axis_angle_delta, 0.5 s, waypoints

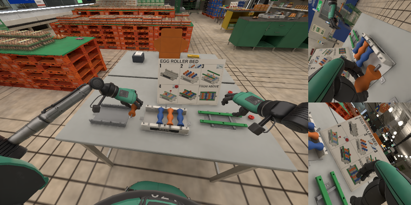R 473 -297 170, 41 -8 -91, 80 52 31, 46, tips 15 16 125, 23 77 125, 6 77 125, -10 40 66, -21 39 60. L 475 175 114, 33 -9 -94, 0 100 -10, 31, tips 15 -23 124, 24 -69 125, 6 -69 125, -10 -43 56, -22 -42 51. Base. Camera 112 11 540, 69 10 -72, 13 -99 -1

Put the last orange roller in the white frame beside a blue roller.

right position: 0.0 0.0 0.0; gripper: 4.6; thumb: 0.0 0.0 0.0; index: 0.0 0.0 0.0; middle: 0.0 0.0 0.0; little: 0.0 0.0 0.0
left position: 0.1 -8.7 -3.2; rotation: -1.00 -0.08 0.00 8.1; gripper: 1.6; thumb: 0.2 -2.0 -0.5; index: -0.1 1.0 -0.3; middle: 0.0 1.2 -0.4; ring: 0.0 0.0 0.0; little: 0.0 0.0 0.0
base: 0.0 0.0 0.0
